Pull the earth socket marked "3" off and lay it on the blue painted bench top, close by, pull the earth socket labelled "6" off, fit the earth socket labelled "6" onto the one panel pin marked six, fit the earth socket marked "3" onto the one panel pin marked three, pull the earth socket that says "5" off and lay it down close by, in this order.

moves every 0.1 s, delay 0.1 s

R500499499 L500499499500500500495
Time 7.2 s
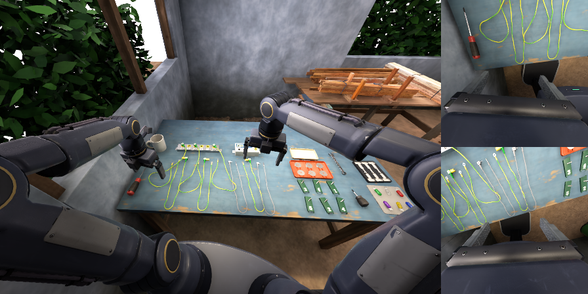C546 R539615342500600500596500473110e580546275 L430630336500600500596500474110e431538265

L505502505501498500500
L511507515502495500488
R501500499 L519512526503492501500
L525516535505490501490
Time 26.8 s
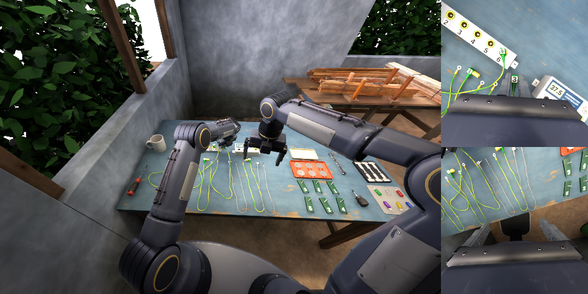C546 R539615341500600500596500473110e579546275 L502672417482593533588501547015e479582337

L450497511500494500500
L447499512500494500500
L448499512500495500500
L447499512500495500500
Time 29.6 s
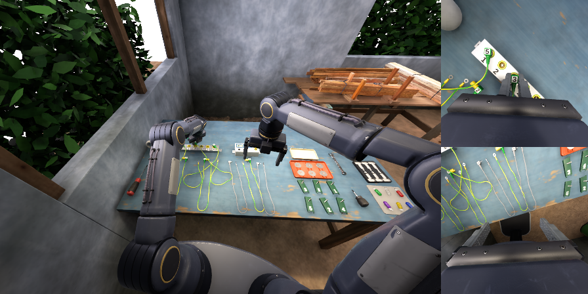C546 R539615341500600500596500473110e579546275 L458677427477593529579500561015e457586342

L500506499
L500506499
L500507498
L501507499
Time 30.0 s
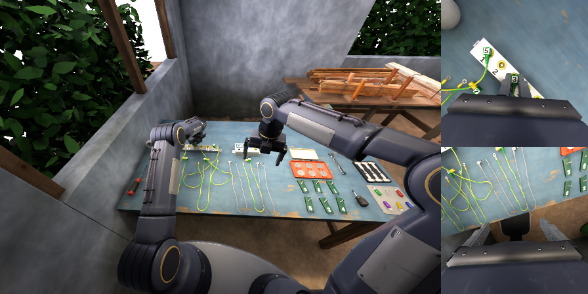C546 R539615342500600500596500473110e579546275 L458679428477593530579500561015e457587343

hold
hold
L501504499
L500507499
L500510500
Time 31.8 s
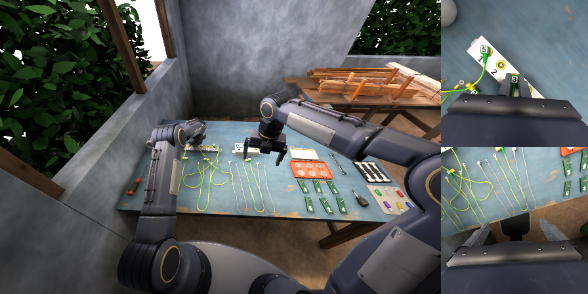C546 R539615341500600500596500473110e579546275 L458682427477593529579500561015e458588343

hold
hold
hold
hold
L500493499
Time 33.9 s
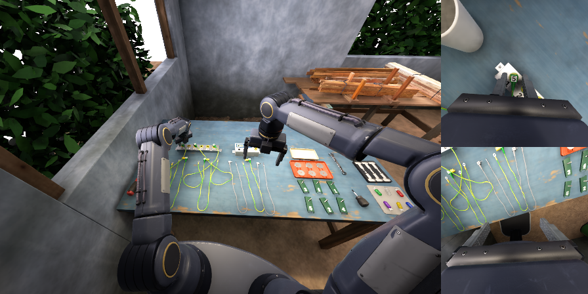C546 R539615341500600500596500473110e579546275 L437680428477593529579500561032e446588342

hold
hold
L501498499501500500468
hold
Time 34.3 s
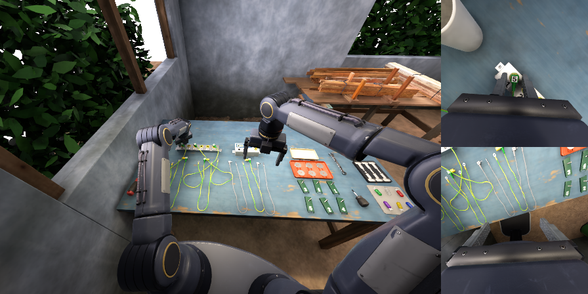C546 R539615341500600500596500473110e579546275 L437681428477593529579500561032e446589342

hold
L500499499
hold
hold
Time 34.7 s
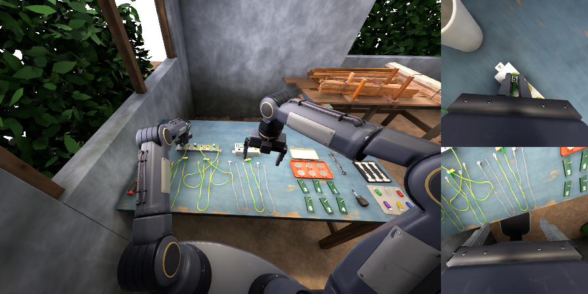C546 R539615341500600500596500473110e579546275 L437681428477593530579500561015e446589342

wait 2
L500493499
L500487499
L500480499
L500477497
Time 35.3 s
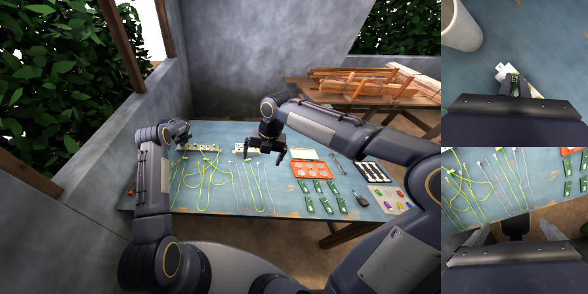C546 R539615341500600500596500473110e580546274 L437679428478593529579500561015e446588341

L500485490501502501500
L499494481499505500500
L497497472499507500500
L497501466500507500500
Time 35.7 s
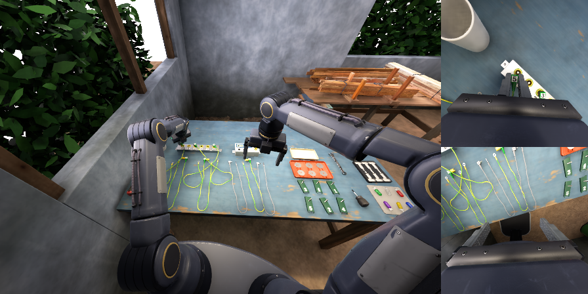C546 R539615341500600500596500473110e579546275 L436674423479593531582500557015e444580338

L498507472500506500500
L499512484
L499517493e496508504
L500517497
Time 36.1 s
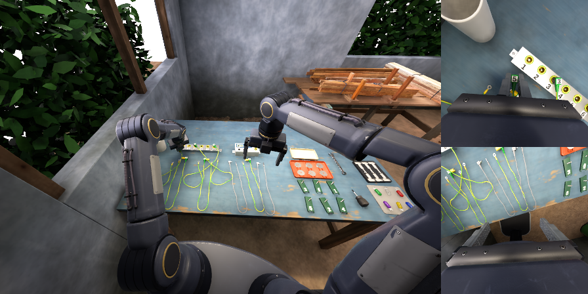C546 R539615341500600500596500473110e580546275 L435678414481593532586500551015e442573334

L500511498500501500500
hold
hold
hold
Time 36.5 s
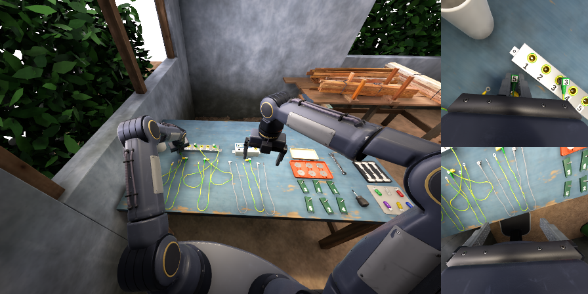C546 R539615341500600500596500473110e580546275 L435682413481593532586500551015e441576335

L501502499
L501505499500500500517
hold
hold
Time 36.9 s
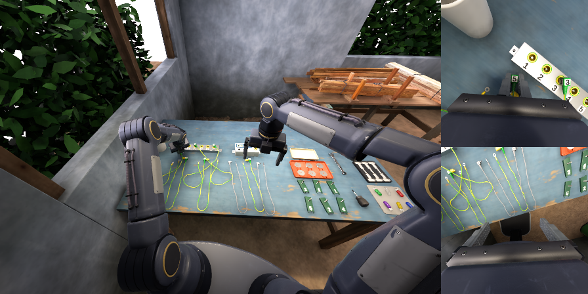C546 R539615341500600500596500473110e580546275 L435683413481593532586500551015e441577335

hold
hold
hold
hold
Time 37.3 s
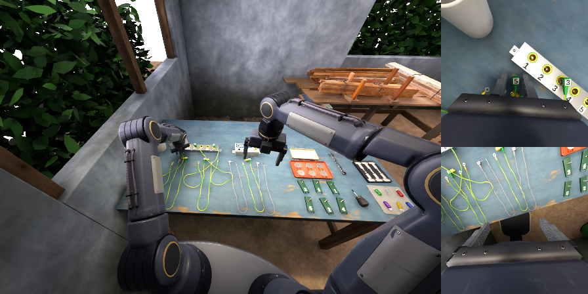C546 R539615341500600500596500473110e580546275 L435683413481593532586500551032e441577336

hold
L500499499
L500494499
L500484499
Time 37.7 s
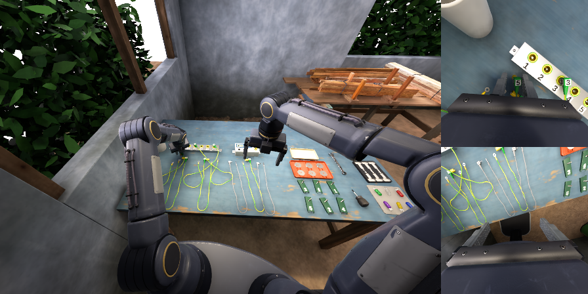C546 R539615341500600500596500473110e580546275 L435683413481593532586500551032e441577336

L502472497500500500522
L503462494
L505457490500500500540
L507457487500500500540
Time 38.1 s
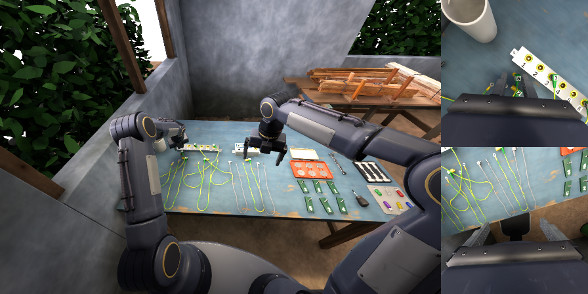C546 R539615341500600500596500473110e580546275 L436670412481593532586500551038e440571331

L508462487500500500540
L507470489500499500540
L505481492500500500538
L502491496
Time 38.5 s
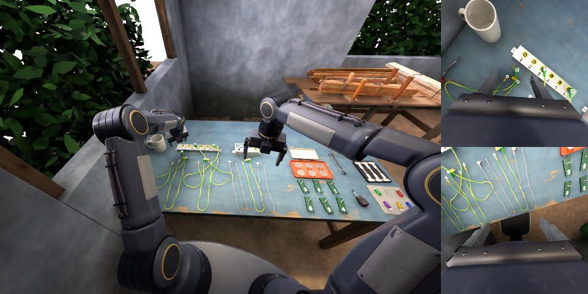C546 R539615341500600500596500473110e579546275 L439656407481593532586500551072e440560323

L501497499500500500500
hold
hold
hold
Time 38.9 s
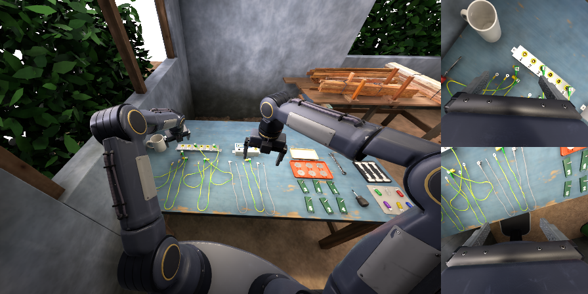C546 R539615341500600500596500473110e579546275 L439655407481593532586500551110e440559322

hold
hold
hold
hold
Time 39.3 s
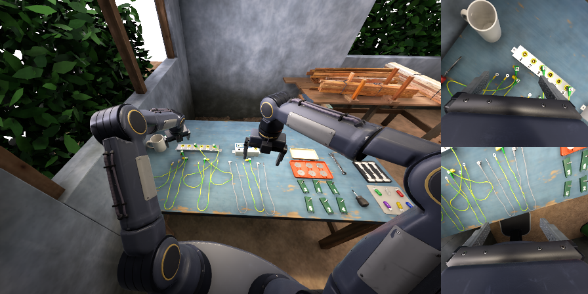C546 R539615341500600500596500473110e579546275 L439655407481593532586500551110e440559322

hold
hold
hold
hold
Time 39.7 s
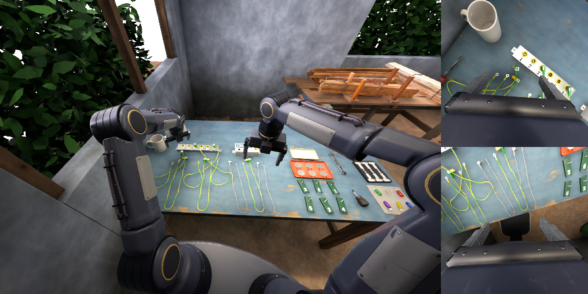C546 R539615341500600500596500473110e579546275 L439655407481593532586500551110e440559322

done
